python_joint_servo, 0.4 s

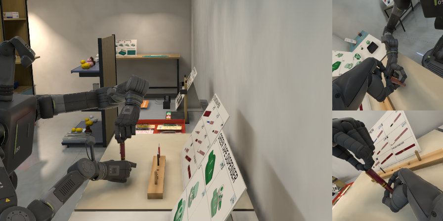R joints 51 42 -60 125 -160 35 -61, 471 27 50, 5 95 -29, 100 -7 -3, 2, tips 17 34 106, 19 58 107, 7 45 63, -10 43 56, -22 41 51. L joints 102 27 -74 87 118 -80 -43, 474 13 139, -2 -1 -100, 28 96 -2, 2, tips 19 -34 106, 19 -58 108, 6 -44 63, -10 -41 57, -22 -40 52. Torso joints 175. Base. Camera 672 -1421 582, -3 98 -22, 100 3 -1
right.servo_j([0.886, 0.728, -1.047, 2.179, -2.798, 0.612, -1.072])
right.gripper.move(0.002)
right.move_thumb(0.017, 0.034, 0.106)
right.move_index(0.019, 0.058, 0.107)
right.move_middle(0.007, 0.045, 0.063)
right.move_ring(-0.010, 0.043, 0.056)
right.move_little(-0.022, 0.041, 0.051)
left.servo_j([1.784, 0.466, -1.284, 1.519, 2.057, -1.402, -0.755])
left.gripper.move(0.002)
left.move_thumb(0.019, -0.034, 0.106)
left.move_index(0.019, -0.058, 0.108)
left.move_middle(0.006, -0.044, 0.063)
left.move_ring(-0.010, -0.041, 0.057)
left.move_little(-0.022, -0.040, 0.052)
torso.move(0.175)
base.move(0.000, 0.000, 0.000)

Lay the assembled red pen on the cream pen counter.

right.servo_j([0.884, 0.728, -1.050, 2.175, -2.796, 0.610, -1.073])
right.gripper.move(0.000)
right.move_thumb(0.019, 0.054, 0.095)
right.move_index(0.023, 0.039, 0.094)
right.move_ring(-0.011, 0.042, 0.056)
right.move_little(-0.021, 0.041, 0.051)
left.servo_j([1.788, 0.473, -1.286, 1.534, 2.045, -1.388, -0.719])
left.gripper.move(0.007)
left.move_thumb(0.020, -0.030, 0.107)
left.move_index(0.019, -0.061, 0.108)
left.move_middle(0.006, -0.044, 0.065)
left.move_ring(-0.010, -0.041, 0.058)
left.move_little(-0.021, -0.040, 0.053)
